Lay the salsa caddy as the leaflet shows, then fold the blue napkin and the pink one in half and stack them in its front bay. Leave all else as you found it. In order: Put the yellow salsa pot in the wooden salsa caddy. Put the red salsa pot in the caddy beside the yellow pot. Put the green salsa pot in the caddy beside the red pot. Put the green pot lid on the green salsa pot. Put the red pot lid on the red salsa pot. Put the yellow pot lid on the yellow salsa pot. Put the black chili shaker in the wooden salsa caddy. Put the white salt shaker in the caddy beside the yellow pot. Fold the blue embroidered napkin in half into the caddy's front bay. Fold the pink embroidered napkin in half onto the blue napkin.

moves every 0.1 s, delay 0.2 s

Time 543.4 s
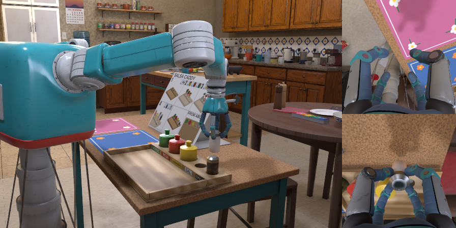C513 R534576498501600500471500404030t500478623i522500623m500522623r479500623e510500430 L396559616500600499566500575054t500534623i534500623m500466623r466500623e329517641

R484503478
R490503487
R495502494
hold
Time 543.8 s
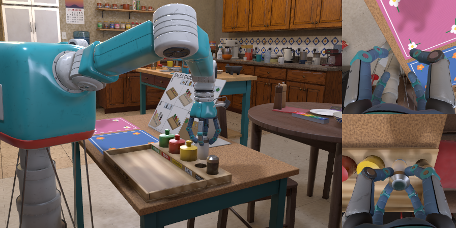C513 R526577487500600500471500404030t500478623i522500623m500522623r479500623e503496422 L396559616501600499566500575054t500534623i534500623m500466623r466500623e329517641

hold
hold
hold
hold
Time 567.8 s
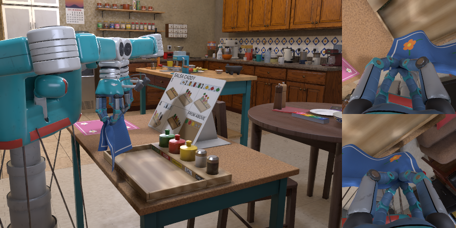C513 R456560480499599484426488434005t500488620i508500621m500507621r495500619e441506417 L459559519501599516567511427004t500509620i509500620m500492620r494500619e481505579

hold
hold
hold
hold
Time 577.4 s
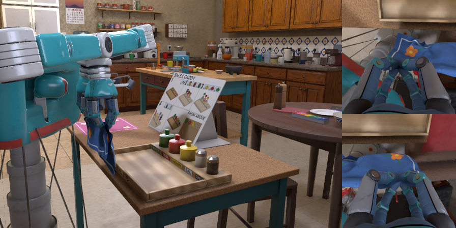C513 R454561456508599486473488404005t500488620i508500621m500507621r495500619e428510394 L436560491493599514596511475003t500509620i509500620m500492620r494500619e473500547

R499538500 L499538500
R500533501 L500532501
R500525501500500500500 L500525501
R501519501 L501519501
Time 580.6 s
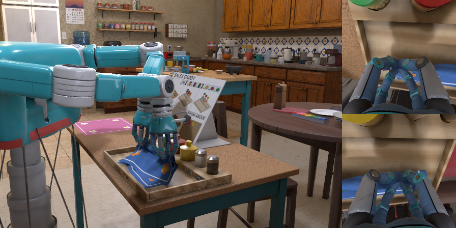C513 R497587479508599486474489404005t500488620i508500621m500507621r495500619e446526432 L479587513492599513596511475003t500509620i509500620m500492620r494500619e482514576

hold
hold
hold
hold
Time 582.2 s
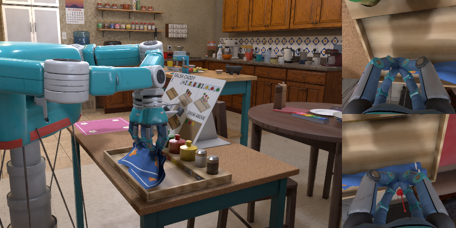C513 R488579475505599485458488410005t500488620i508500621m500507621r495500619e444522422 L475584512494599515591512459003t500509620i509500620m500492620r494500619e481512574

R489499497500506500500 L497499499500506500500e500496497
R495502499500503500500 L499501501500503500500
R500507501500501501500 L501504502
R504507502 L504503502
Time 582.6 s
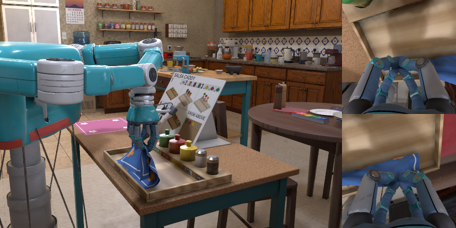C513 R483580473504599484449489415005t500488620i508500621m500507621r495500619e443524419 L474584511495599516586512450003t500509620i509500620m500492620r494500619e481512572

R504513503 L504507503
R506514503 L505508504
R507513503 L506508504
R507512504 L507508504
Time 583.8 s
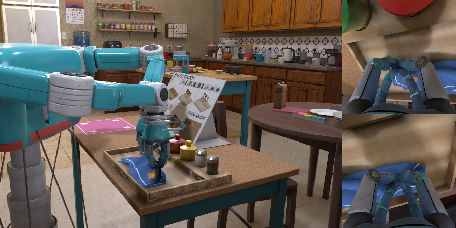C513 R491593477504599484451488414005t500488620i508500621m500507621r495500619e445531428 L482593515495599516587512452003t500509620i509500620m500492620r494500619e482517575

L499499500
R500498500 L499499500500499500500
R502499501500498500500 L501500501500498500500
R505500503500497500500 L502501502499497499500
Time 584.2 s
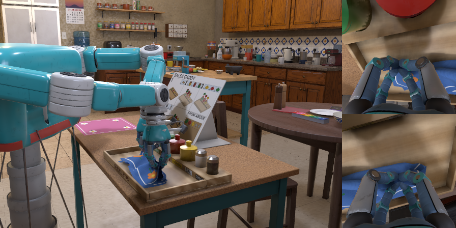C513 R492593477504599484451488414005t500488620i508500621m500507621r495500619e445531428 L482593515495599515587512452003t500509620i509500620m500492620r494500619e482517575

R507501504500496500500 L503501502499496499500
R508501504500496500500 L503501502500496500500
R507501503500496499500 L503502502500496500500
R506500502500497499500 L502502502500497500500
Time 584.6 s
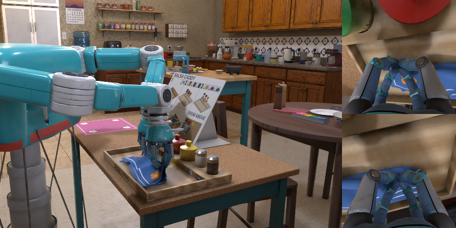C513 R495594479504599485455488411005t500488620i508500621m500507621r495500619e446531431 L483594516495599515589511457003t500509620i509500620m500492620r494500619e482518576

R503499502
hold
hold
hold
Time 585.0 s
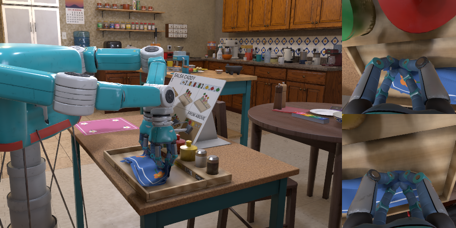C513 R496595479505599485458489410005t500488620i508500621m500507621r495500619e446531433 L484595516494599514591511459003t500509620i509500620m500492620r494500619e482518577

R500499500
Rt500513492i477500482m500476482r519500486 Lt500487491i479500485m500521484r518500487
Rt500504498i490500493m500490493r506500496 Lt500497497i491500494m500508494r505500496
Rt500494502i507500500m500508500r489500502 Lt500508502i507500501m500492501r490500503
Rt500490503i513500502m500514502r483500504 Lt500512503i513500503m500486503r485500504
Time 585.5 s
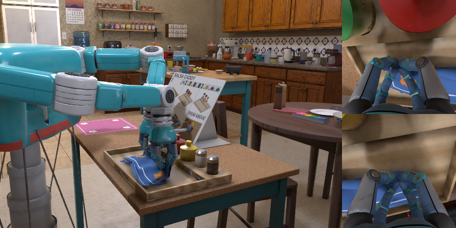C513 R497595479506599485458489410005t500488620i508500621m500507621r495500619e446531433 L484595516494599514591511459003t500509620i509500620m500492620r494500619e482518577

Rt500489503i515500502m500516502r481500504 Lt500513503i514500503m500485503r483500504
Rt500494502i510500502m500511502r489500503 Lt500507502i509500503m500490503r490500503
Ri504500501m500504501r496500501 Lm500496501r496500501
hold
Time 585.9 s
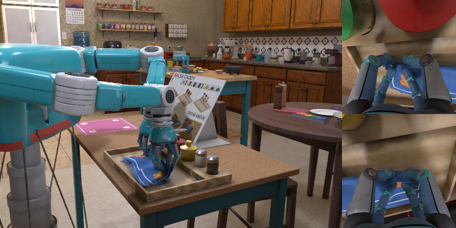C513 R497595479506599485458489410028t500478623i520500623m500520623r480500623e446531433 L484595516494599514591511459028t500521623i520500623m500480623r480500623e482518577

R499497500t500501500 L499497500m500501500
R499493500 L499494500i499500500
R499487500 L500489500
R499480500 L500485501
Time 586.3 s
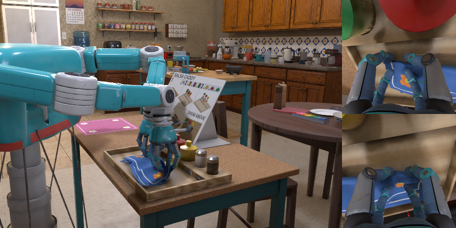C513 R497594479506599485458489410030t500478623i522500623m500522624r478500623e446531433 L484594516494599514591511459031t500522624i522500624m500478623r478500623e482518577

R499473500 L499480501
R498466500 L499475500
R491460499500502500500 L498470501500502500500
R480458497500506500500 L496465503500506500500
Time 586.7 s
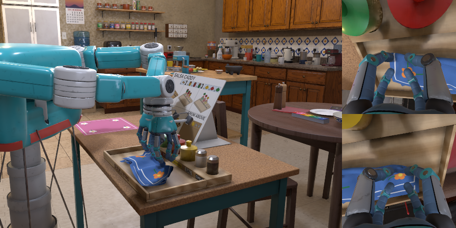C513 R496583479506599485458489410030t500478623i522500623m500522624r478500623e446525431 L484587516495599514591511459030t500522624i522500624m500479623r478500623e482513578

R468461495500510501500 L492463505500510500500
R458470493500514501500 L488464508500514500500
R453478492500517500500e491486473 L483468513501517500500
R452481492500518500500e490480475 L480471515500518500500
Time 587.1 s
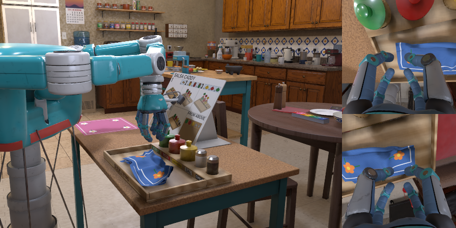C513 R484568477503599484446489417030t500478623i522500623m500522624r478500623e444517423 L481572519497599515584511447030t500522624i522500624m500479623r478500623e480505582

R454483492500519501500 L479475516500518500500
R458485493500519502500 L480479516500518500500
R465488494500517501500e492489486 L483483513500517500500
R473489496500514501500e492482489 L486487510500515500500
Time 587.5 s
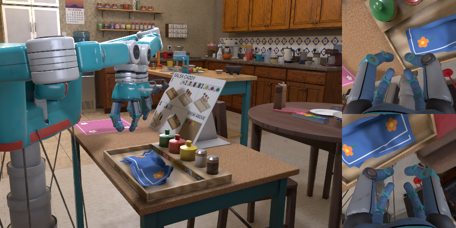C513 R465561473499599484425489435030t500478623i522500623m500522624r478500623e440510413 L473562525501599515567510426030t500522624i522500624m500479623r478500623e478498588

R482492498500510501500e494484493 L490491507501510500500
R491496499500505500500e497492497 L495495503501505501500
hold
hold
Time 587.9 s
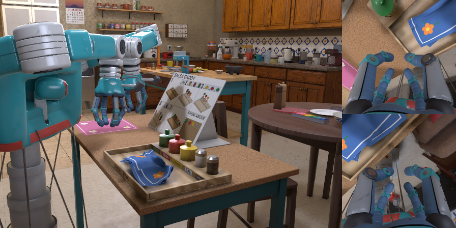C513 R457558472497599484416489447030t500478623i522500623m500522624r478500623e438504410 L469558528504599515554511417030t500522624i522500624m500479623r478500623e477496591

hold
B500500502
B500500506
B500500514
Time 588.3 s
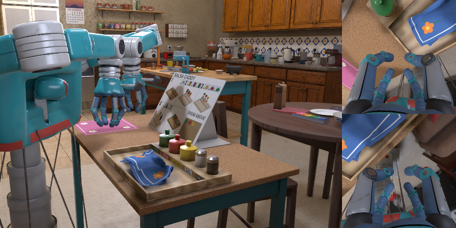C513 R457558472497599484416489447030t500478623i522500623m500522624r478500623e438505410 L469558528503599516554511417030t500522624i522500624m500479623r478500623e477496591

B500500523
B500501530
L499498501 B499502536
R500499501 B499503542
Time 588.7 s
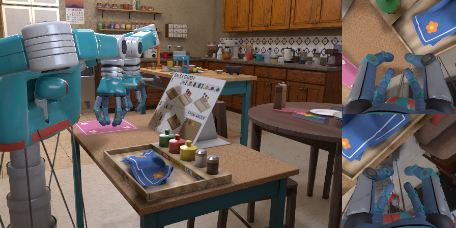C513 R459558476498599484420489442030t500478623i522500623m500522624r478500623e444505413 L468558533502599516559511420030t500522624i522500624m500479623r478500623e473496596

B500505548
L500499501 B500506553
B499508558
R500499500 B499510564
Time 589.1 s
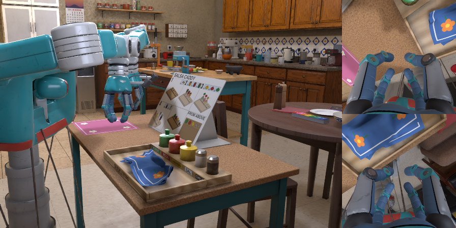C513 R463558487500599484428489431030t500478623i522500623m500522624r478500623e457505422 L464558544500599516569511429030t500522624i522500624m500479623r478500623e460496607

L499499500500499499500 B499512567
B498515569
R500499500 L500499500500500500500 B497517571
B497520575
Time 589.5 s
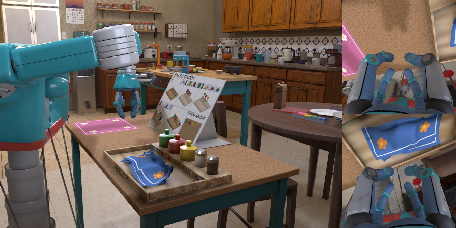C513 R468558503503599484444489418030t500478623i522500623m500522624r478500623e475505439 L457558560498599516583511445030t500522624i522500624m500479623r478500623e440496621

R500499501 L500499501 B497523578
B497525579
B497529577
B496532575
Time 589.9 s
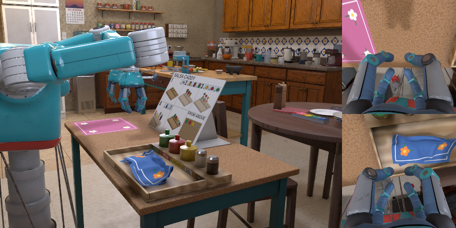C513 R469558524507599485466489407030t500478623i522500623m500522624r478500623e491505464 L444558576494599514594511467030t500522624i522500624m500479623r478500623e413496631

B496535574
B496538577
B497541577
R499499501 B498544573
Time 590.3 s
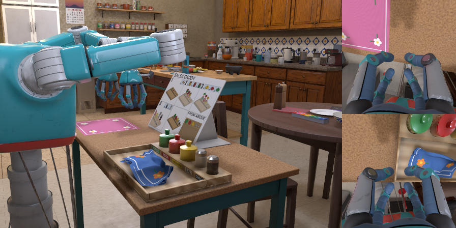C513 R465558544510599488489489401030t500478623i522500623m500522624r478500623e501505490 L429558588490599513599511490030t500522624i522500624m500479623r478500623e385496634

L500499500 B499547575
L499499500 B501549576
B504551576
B507554562
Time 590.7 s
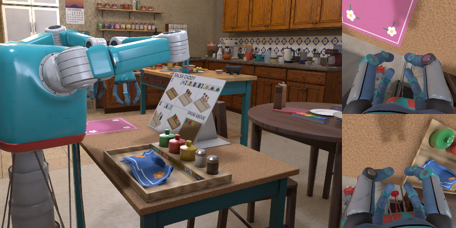C513 R457558559513599490511489401030t500478623i522500623m500522624r478500623e503505516 L412558595488599510599511512030t500522624i522500624m500479623r478500623e359496631

B508556539
B506558530
L500498499 B505560523
B505562517
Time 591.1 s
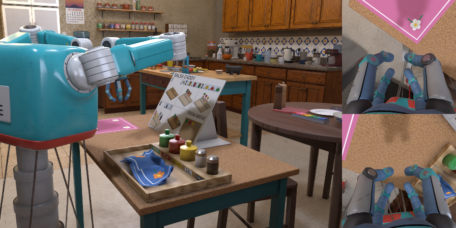C513 R447558576515599493531489406030t500478623i522500623m500522624r478500623e502505543 L395558601486599507594511532030t500522624i522500624m500479623r478500623e336496625

R501499499 B505563511
B504564505
B503566498
B502566497
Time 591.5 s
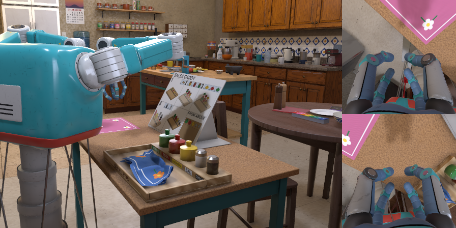C513 R443558583515599494540489409030t500478623i522500623m500522624r478500623e500505554 L389558604485599506591511541030t500522624i522500624m500479623r478500623e328496621

hold
hold
hold
hold
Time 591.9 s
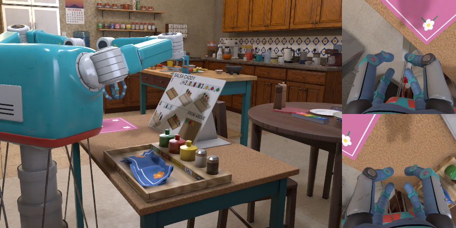C513 R443558582515599494539489409030t500478623i522500623m500522624r478500623e501505554 L389558604485599506591511540030t500522624i522500624m500479623r478500623e329496622

hold
hold
hold
hold
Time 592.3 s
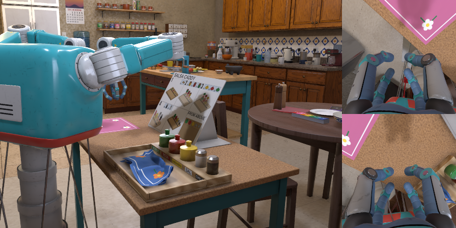C513 R443558582515599494539489408030t500478623i522500623m500522624r478500623e501505553 L390558603485599506591511540030t500522624i522500624m500479623r478500623e329496622

hold
hold
R498501503500505500500t500496500i503500500m500503500r497500500 L501501508500505500500t500503500i504500500m500496500r497500500 B500500500
R495505508500510500500t500488500i512500500m500512500r488500500 L503505518500510500500t500511500i512500500m500488500r488500500
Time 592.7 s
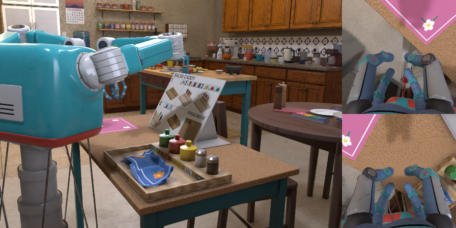C513 R443558582515599494539489409030t500478623i522500623m500522624r478500623e501505554 L389558603485599506591511540030t500522624i522500624m500479623r478500623e328496622

R491509513500513500500t500480500i520500500m500520500r480500500 L504509529500512500500t500519500i520500500m500480500r480500500
R492509514500515500500t500475500i525500500m500525500r475500500 L507510534500515499500t500524500i525500500m500474500r475500500
R492513518500516501500t500474500i527500500m500528500r472500500 L510513543500517500500t500526499i528500499m500472499r472500499
R489515521500517501500t500482499i520500499m500520499 L509514548500518500500t500519499m500480499r480500499
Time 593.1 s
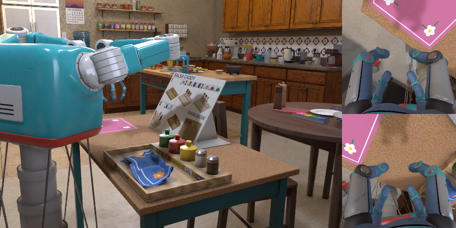C513 R440562587514599492523489403066t500459624i539500624m500539624r461500624e497507557 L391562615487599508596511524066t500540624i539500624m500461624r461500624e327500622

R486514522500517500500 L507514550500517500500
R486514522500517500500 L507515550500517500500r495500500
R486516523500517500500 L507515550501517499500m500498500
R487516522500516500500i501500500 L507515549501516499500
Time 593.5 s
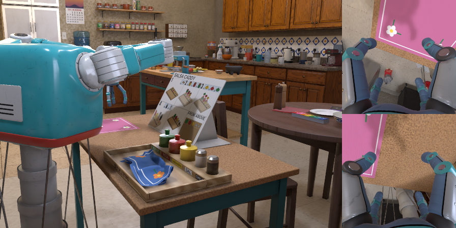C513 R435569596511599488497488401103t500441623i558500623m500558623r441500623e489511562 L395568637489599511599512499104t500559623i558500623m500442623r442500623e330507624

R488514518501514500500 L507514544500515500500
R491512515501513500500 L507512537500514500500
R494510510500509500500 L505511527501509499500
R496508506500504500500 L502509518501505499500
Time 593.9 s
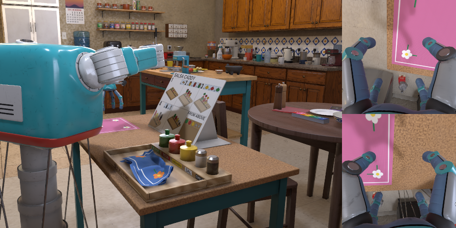C513 R430575605508599486475489404104t500441623i559500623m500559623r441500623e481516565 L398575656491599513597511477105t500559623i559500623m500441623r441500623e335513625

R498504502 L501504508
R499500500 L501500501
L500499499
hold
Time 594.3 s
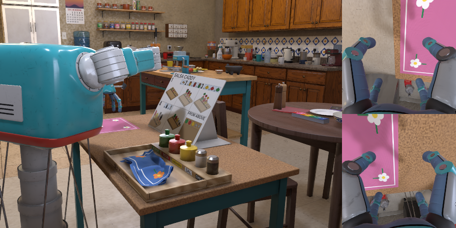C513 R429578607508599486472489405104t500441623i559500623m500559623r441500623e479517566 L399578661493599514596511472105t500559623i559500623m500441623r441500623e337515625

hold
R500498499500501500500
R500503499 L500502499
R500511498501500500500 L500510499
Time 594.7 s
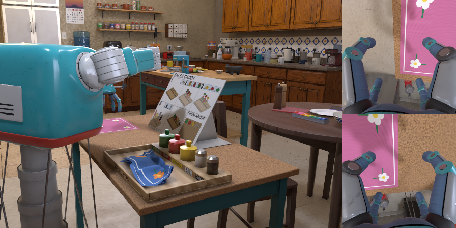C513 R429578607508599486471489405104t500441623i559500623m500559623r441500623e479517566 L399578661493599514596511473105t500559623i559500623m500441623r441500623e337515625

R499520497501500499500 L501518500501500499500
R499526497501500498500 L501524500
R500530497 L501527500501500498500
R500529498501500499500 L501526500
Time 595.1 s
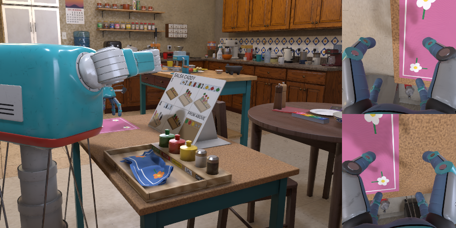C513 R429586606509599487471490405104t500441623i559500623m500559623r441500623e479521566 L399585661494599515596510473105t500559623i559500623m500441623r441500623e337519625

R500525498 L501523500501500499500
R500520498 L500518500
R500514498 L499513499
R500508499 L500507499
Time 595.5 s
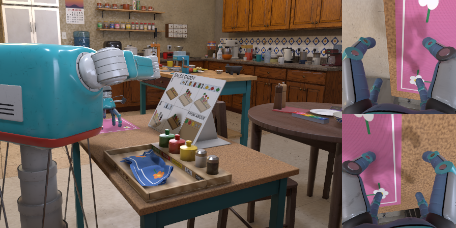C513 R429598606510599488471491405104t500441623i559500623m500559623r441500623e478528566 L400596662495599515596509473105t500559623i559500623m500441623r441500623e338525625

R500504499
R500504499500501499500 L500502499
hold
hold
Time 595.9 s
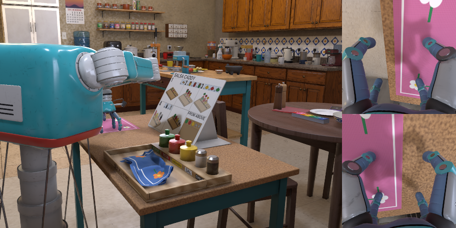C513 R429599605509599489471492405104t500441623i559500623m500559623r442500623e478529566 L400598662495599515596509473105t500559623i559500623m500441623r441500623e339526625

hold
R501502500498500502500r498500500 L500501500499500503500
R502501500496500504500 L501500500497500506500
R502500500497500503500r497500500 L501499500498500505500
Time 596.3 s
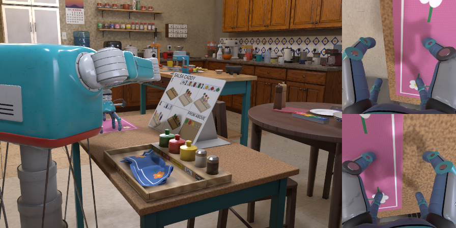C513 R428599606507599488471491405104t500441623i559500623m500559623r442500623e479529566 L400598662494599514596510472105t500559623i559500623m500441623r441500623e340526624

Rr499500500
hold
Rt500498501r501500500
Rt500503501i495500500m500496500r505500500 Lt500494500i495500500m500504500r504500500
